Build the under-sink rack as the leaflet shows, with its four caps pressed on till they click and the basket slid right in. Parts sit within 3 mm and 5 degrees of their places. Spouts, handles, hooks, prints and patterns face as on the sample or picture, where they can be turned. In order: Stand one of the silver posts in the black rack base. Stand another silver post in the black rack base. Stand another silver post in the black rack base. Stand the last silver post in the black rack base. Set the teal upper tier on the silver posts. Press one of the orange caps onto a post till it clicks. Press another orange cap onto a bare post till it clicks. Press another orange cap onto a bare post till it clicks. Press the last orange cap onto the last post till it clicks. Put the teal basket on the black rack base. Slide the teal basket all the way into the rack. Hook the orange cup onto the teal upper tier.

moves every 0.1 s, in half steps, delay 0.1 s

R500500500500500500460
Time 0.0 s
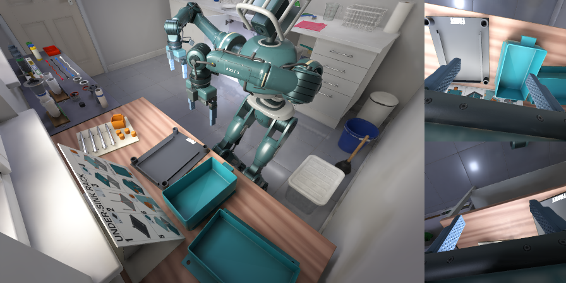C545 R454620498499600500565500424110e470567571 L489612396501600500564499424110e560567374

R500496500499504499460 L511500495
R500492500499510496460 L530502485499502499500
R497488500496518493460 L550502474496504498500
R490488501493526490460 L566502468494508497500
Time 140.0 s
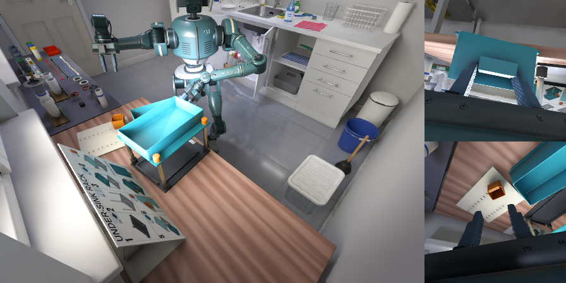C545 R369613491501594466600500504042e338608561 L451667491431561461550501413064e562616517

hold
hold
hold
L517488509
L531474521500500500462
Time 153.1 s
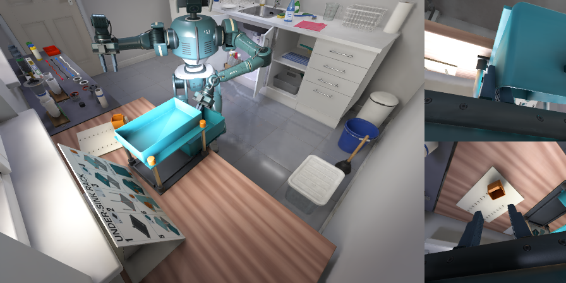C545 R369613490501594466600500504042e338608561 L473666463452570447575501434003e566606518

L496498498
hold
hold
L494498494
L488498484
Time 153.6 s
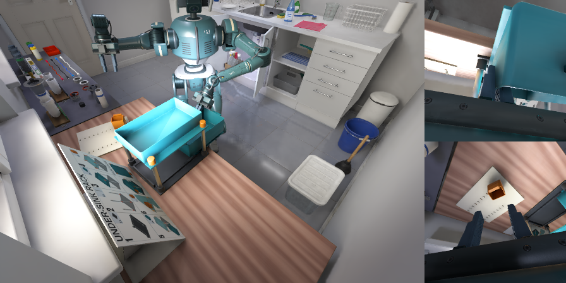C545 R369613491501594466600500504042e338608561 L472666462452570447575501434003e565606518

L481498477
L475500474
L471498470
L468498467
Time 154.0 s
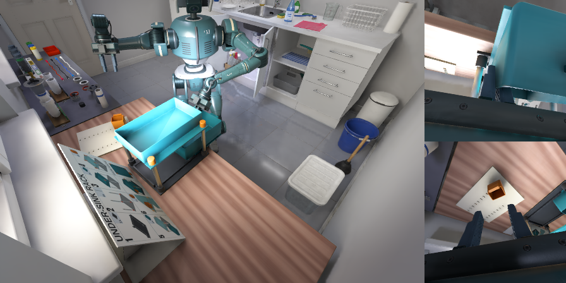C545 R369613491501594466600500504042e338608561 L468666457452570447575501434003e561606515

L468498467
L468498467e462492486
L471498472
L475498477
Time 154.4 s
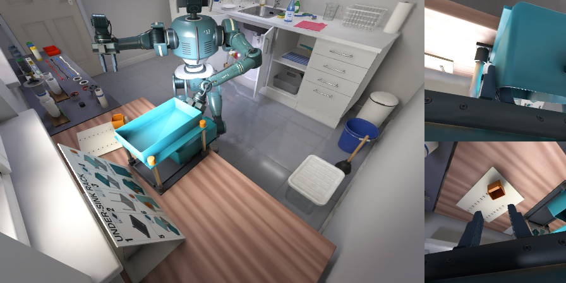C545 R369613491501594466600500504042e338608561 L461666449452570447575501434003e552606512

L486498488
hold
L499498501
L499498501499504501500
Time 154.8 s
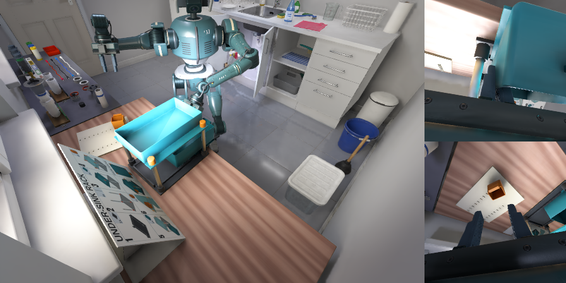C545 R369613490501594466600500504042e338608561 L459667447452570447575501434003e548605510

hold
hold
L499500501501502501517
hold
hold
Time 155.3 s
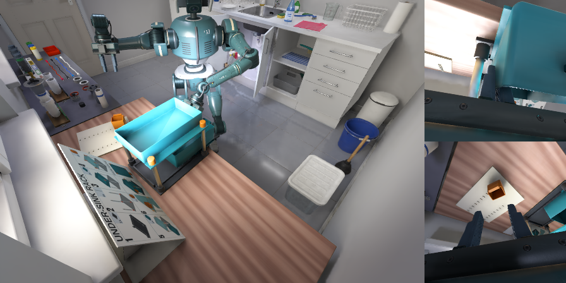C545 R369613491501594466600500504042e338608561 L459666447452570447575502434007e548605510

hold
hold
hold
hold
hold
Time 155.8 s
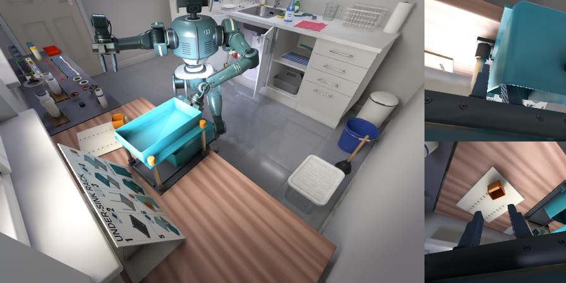C545 R369613491501594466600500504042e338608561 L459667447451570448574502433020e548605510

L503502500
hold
L500502500
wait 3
L507482507
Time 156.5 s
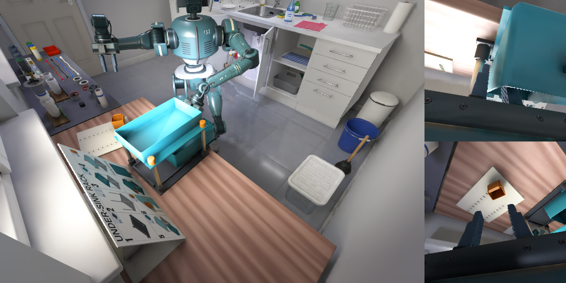C545 R369613491501594466600500504042e338608561 L459667447451570448574502433020e548606511

L512464513
L517452517
Re500500500 L518450519500502500540e528462509
L526456522500510497540
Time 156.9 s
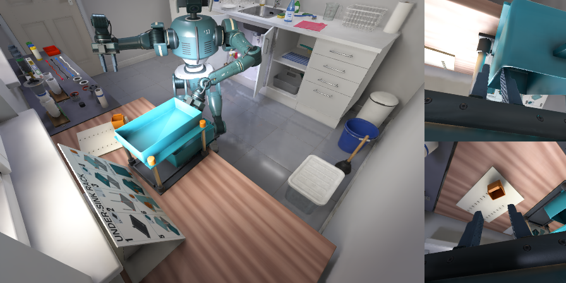C545 R369613491501594466600500504042e338608561 L461661449451570448574502433020e552602512

L539466524500518494540
L559476524500522494540
L576484525499520496537
L586500524499508499500e574490543
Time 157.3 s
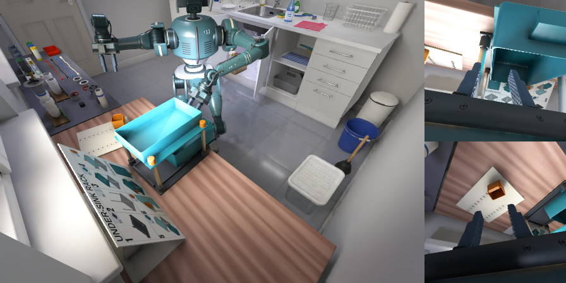C545 R369613491501594466600500504042e338608561 L470653454448571453566500425051e562594516

L586514521499496501500e565498543
L573528510497486506500e557516540
L559536502497480506500e543536531
L537536495497480506500e525538518
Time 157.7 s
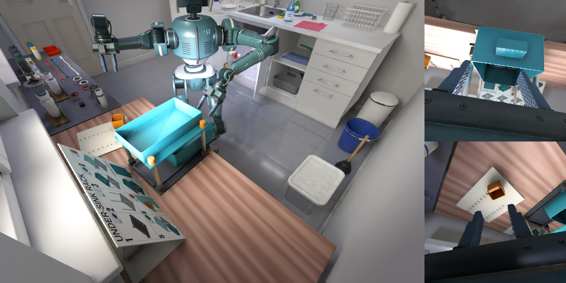C545 R369613491501594466600500504042e338608561 L488655458447570451567499426079e576595525

L517526492498484504500
L504514493500492503500
hold
hold
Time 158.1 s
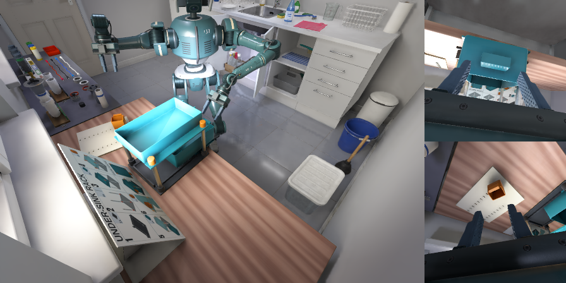C545 R369613491501594466600500504042e338607561 L493660457451567445575501434079e580601527

hold
L489514488500498500500
L478526480501498499500
L475530477
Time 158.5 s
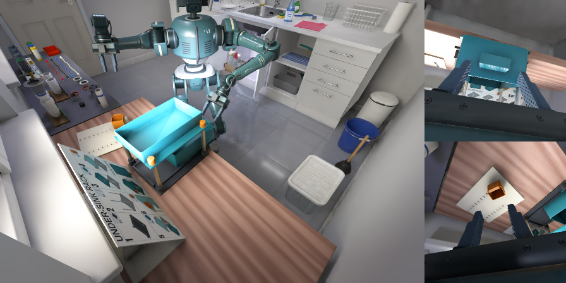C545 R369613491501594466600500504042e338607561 L491662455451567445575501434079e579602526

L481524480
L492514488
L499504496
hold
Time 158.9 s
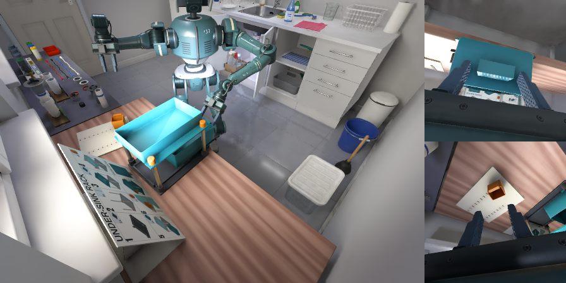C545 R369613491501594466600500504042e338607561 L488666452452568445576501434079e573605523

L499500501500500500464
hold
hold
hold
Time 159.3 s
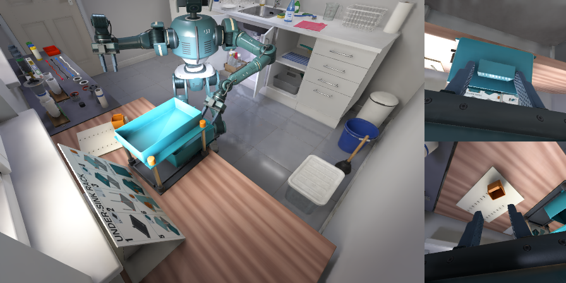C545 R369613491501594466600500504042e338607561 L488666452452568445576501434063e573605523

hold
hold
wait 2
L488500484
L474500470
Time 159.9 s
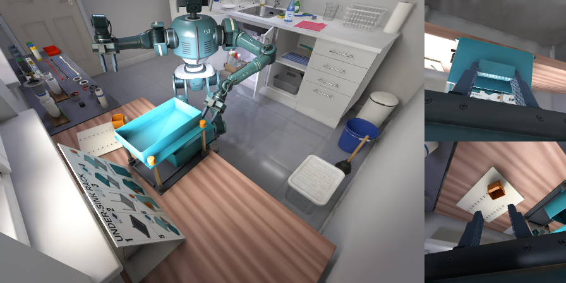C545 R369613491501594466600500504042e338607561 L488667452452568445576501434054e572605522

L463500458
L460500455
L460498452
L460498452e444496473
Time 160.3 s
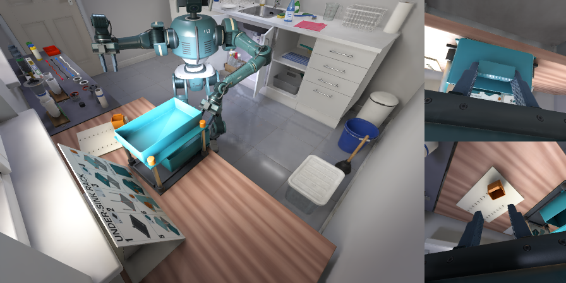C545 R369613491501594466600500504042e338607561 L481667444452569446576501435054e565605517

L460498452
L463496455
L469496461
L475496471
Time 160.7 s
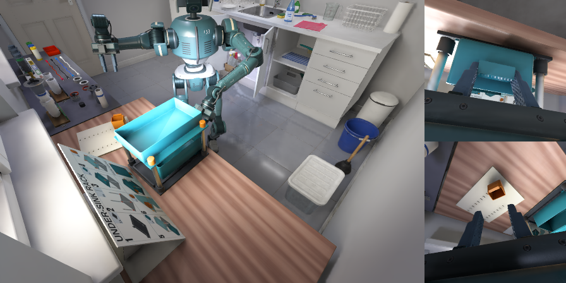C545 R369613490501594466600500504042e338607561 L472667433452569446575501434054e550605511

L482496478
L486496483
L489496486
L492496488
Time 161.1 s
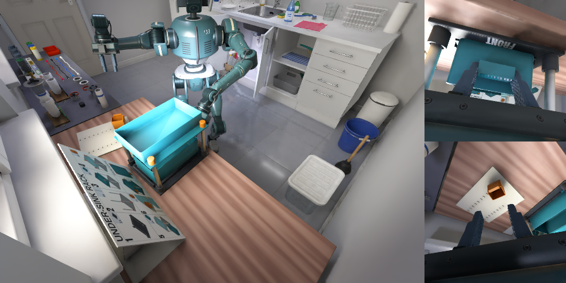C545 R369613490501594466600500504042e338607561 L468667429452569446575501434054e545607510

L495498491
hold
hold
hold
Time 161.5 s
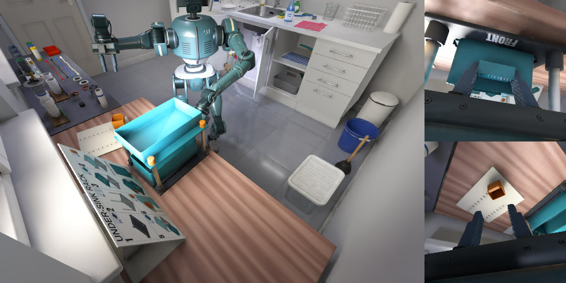C545 R369613490501594466600500504042e338607561 L467667428452569446576501434054e544608510

hold
hold
L501496499
L501494499
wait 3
L499498499497500503525
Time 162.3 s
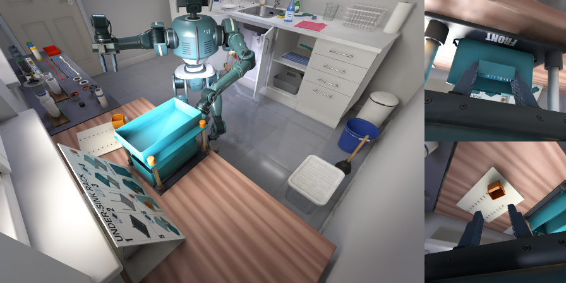C545 R369613490501594466600500504042e338607561 L467667428452569446576501435054e544607510

hold
hold
hold
hold
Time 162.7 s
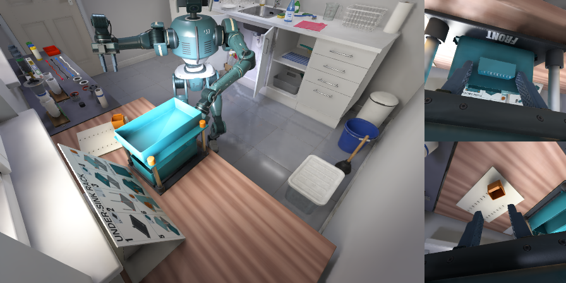C545 R369613491501594466600500504042e338607561 L467666427452568445576501435078e544607510

hold
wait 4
L499502501
hold
hold
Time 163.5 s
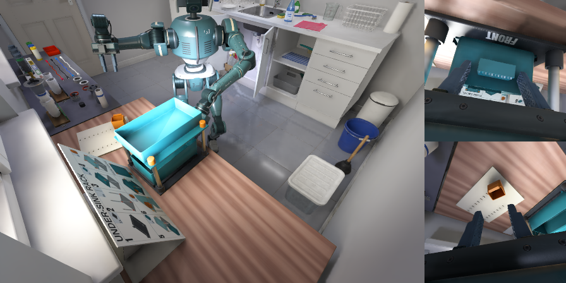C545 R369613491501594466600500504042e338607561 L467667428452568445576501435079e544608510

hold
R500504494501508499540 L515500516
R500510489500518497540 L529500533
R500516486499526496540 L541496544e558474514
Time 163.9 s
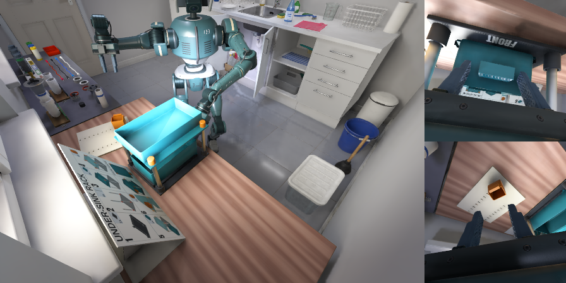C545 R369614489500594466600499497053e338607561 L470667431452568445576501435079e549606511

R500518483500530494500 L548494551503498500500e566474520
R499522482502534493500e500498489 L558484558506498497500
R501522480502536493500 L566476564510498496500
R502520482500536494500 L570464566511496495500
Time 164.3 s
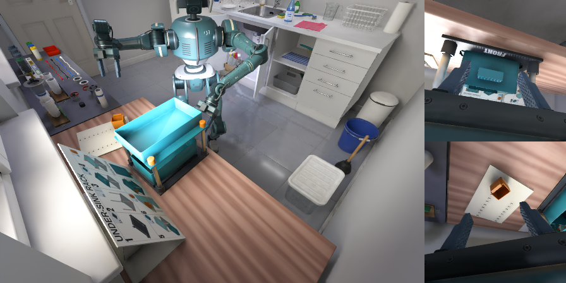C545 R369618486497594467597495476083e338607559 L480664442453570446576502435079e560602515

R502524484500536494500 L572466564513494493500
R500522483500536494500 L572462561513494493500
R500522483502536493500 L572460561514494492500
R502522484502536493500 L572460561516494491500
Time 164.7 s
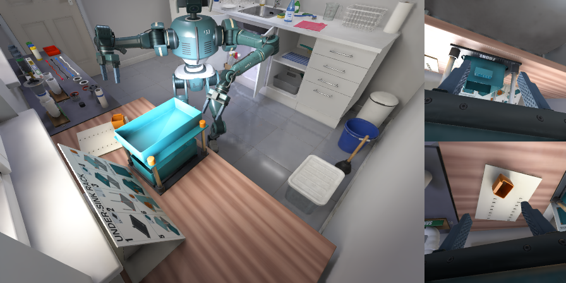C545 R369623482493595468587490451083e338605557 L496656456458576450579504439079e575594524

R500522486500536494500 L572460561517492492500e551460557
R500520486500536494500 L573460563517492492500e545460559
R500520486500536494500 L573460563519492491500e544470561
R500522486500536494500 L573458563520490489500e537474559
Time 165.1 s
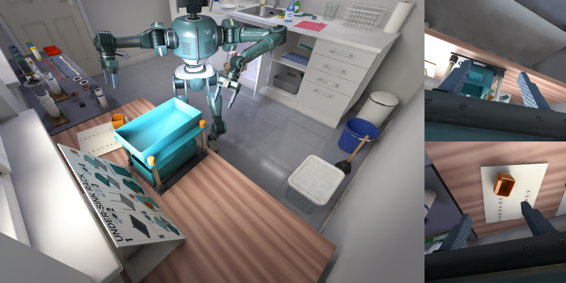C545 R370628479490595472569487429083e338603554 L512648469466584457583505445079e586585536

R498522486500536494500 L573456560520490489500
R498522486502536493500 L575458561522490488500
R499520487502536493500 L575458561522490488500
R500520489500536494500 L576458560522488488500
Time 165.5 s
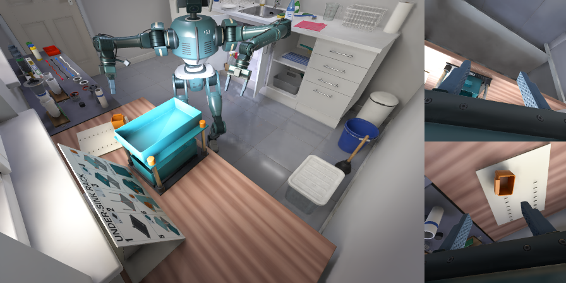C545 R369633475487596476544484411083e339601550 L530637484478592469588506454079e596581553

R500520489500534494500 L575456561523488489500
R499520487500534494500 L575456561523488489500e516488551
R499520487502536493500 L575456561522488488500
R499520487502536493500 L575456561522488488500
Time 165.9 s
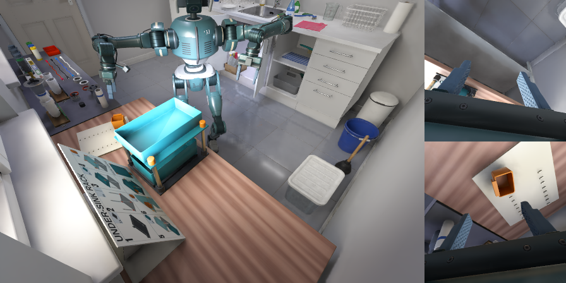C545 R369637473486597480521483404083e339600548 L544629495487597480592505462079e599580562

R499520487500536494500 L576456563523488489500
R500520489500536494500 L573458560522488488500
R500520489500536494500 L568460557520488489500
R499518487500536494500 L554468545517490492500
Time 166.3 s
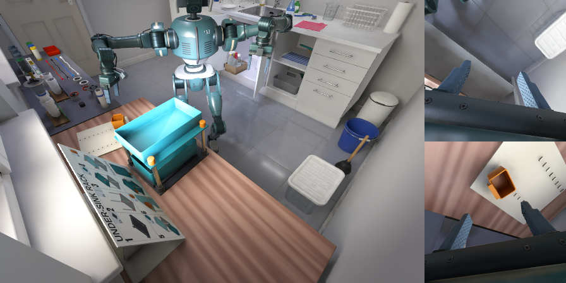C545 R369642470486598485490484402083e341599543 L561619509497600496596501472079e602581574

R500518486502536493500 L540476534513494493500
R500518486502536493500 L521486519
R500518489500536494500
R500516489500536494500
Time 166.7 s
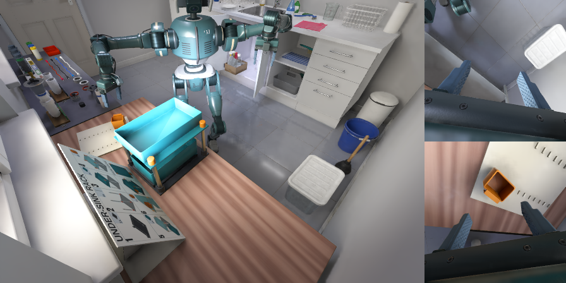C545 R370645467488599489466486407083e342598540 L566616514500600501597500475079e603582576

R499516487500536494500
R500518486500536494500
R500516486502534493500e506492486
R500516486502534493500e507492487
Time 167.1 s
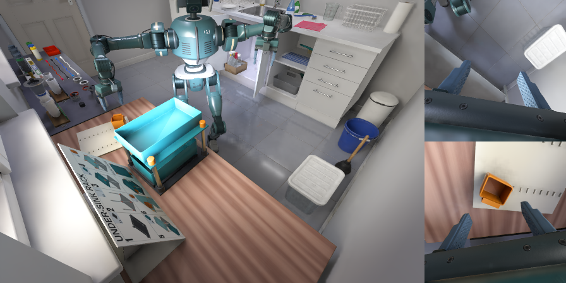C545 R370649464490599493441488420083e343598537 L566616514500600501597500475079e603582576

R502516487500536494500e506494486
R502516487500536494500
R500516489500536494500
R500520489500536494500
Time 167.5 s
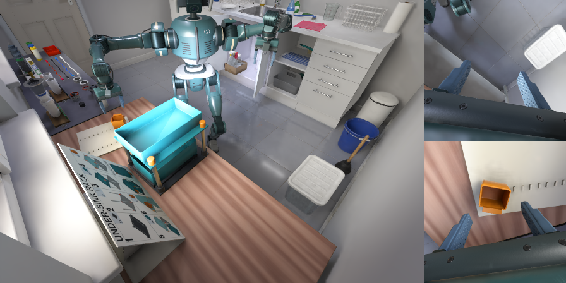C545 R370653461494600496419493441083e344597533 L566616514500600501597500475079e603581576

R502518490502536493500
R502518493502534493500
R502516493500532494500
R500514497500526497500
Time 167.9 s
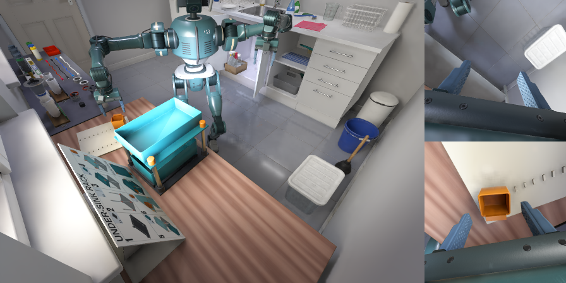C545 R370657460498600498408498461083e345597531 L566616514500600501597500475079e603581576

R500510497500518497500
R500506500500510497500
hold
hold
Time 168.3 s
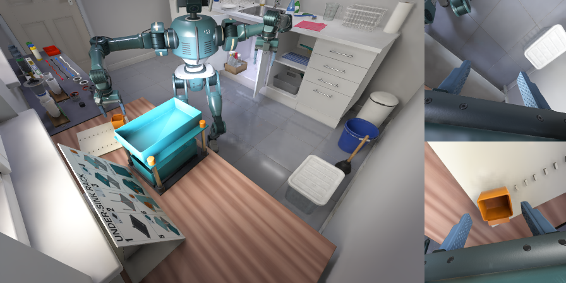C545 R370658459500600499404500473083e345597531 L566616514500600501597500475079e603581576

hold
R500518500
R500534500
R499542501
R499540501
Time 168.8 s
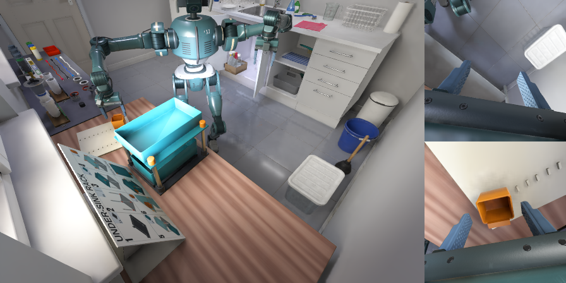C545 R370663459500600499404500473083e346599530 L566616514500600501597500475079e603581576

R500534500499500501500
R500528500
R500514500
hold
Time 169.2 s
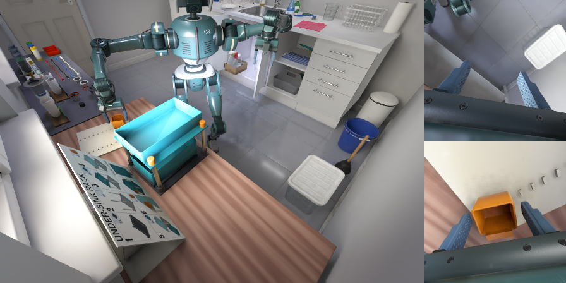C545 R370670459500600498404499473083e346600530 L566616514500600501597500475079e603581576

R500500500
R500500500500498500471
hold
hold
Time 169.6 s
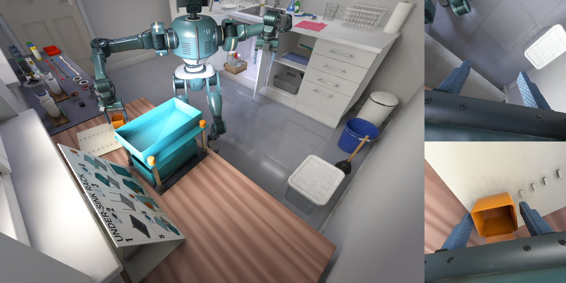C545 R370670459500600498404499472074e346600530 L566616514500600501597500475079e603581576

hold
hold
hold
hold
R500500500500500500490
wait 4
R501480499500496500500
R504460499500490500500
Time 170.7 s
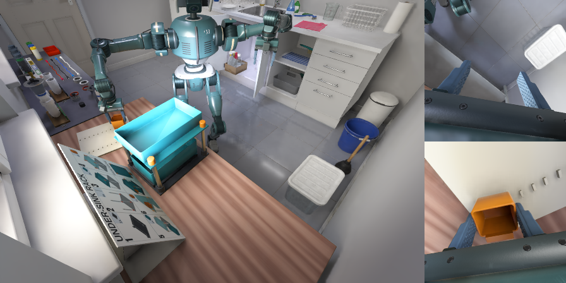C545 R370670459500600498404499472062e346600530 L566616514500600501597500475079e603581576

R517446500500480500500
R531438501501470499500
R547438500501466499500e507480490
R559438502500464500500
